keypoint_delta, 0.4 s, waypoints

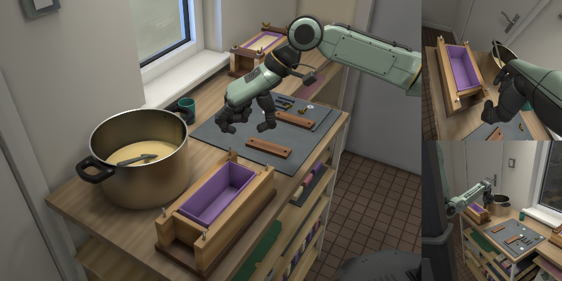R 62 537 746, 0 100 -1, -100 0 -7, 29, tips 22 23 130, 22 90 131, 8 52 90, -14 48 80. Base. Camera 703, -3 60 80, 100 4 0

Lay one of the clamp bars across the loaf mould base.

R527508550493499514508500489t500500499i500500500m500500500r500500500 B500500500
